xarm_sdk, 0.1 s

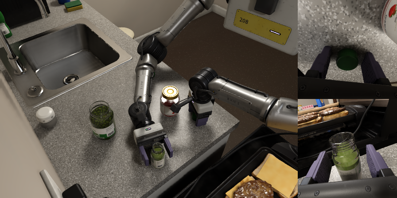R 665 15 53, 44 90 0, 90 -44 0, 69. L 425 -6 13, 0 0 -100, -52 -85 0, 61. Base. Camera 953 277 740, -47 -48 -74, -69 72 -3
right.set_servo_cartesian([664.6, 15.2, 53.2, 97.4, -89.9, 146.5])
right.set_gripper_position(623)
left.set_servo_cartesian([424.6, -6.4, 13.0, 179.9, -0.1, -31.4])
left.set_gripper_position(552)
base.move(0.0, 0.0, 0.0)

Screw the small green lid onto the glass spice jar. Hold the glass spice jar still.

right.set_servo_cartesian([664.5, 15.3, 54.0, 115.4, -89.9, 128.4])
right.set_gripper_position(261)
left.set_servo_cartesian([424.7, -6.5, 13.2, 179.9, -0.1, -31.4])
left.set_gripper_position(190)
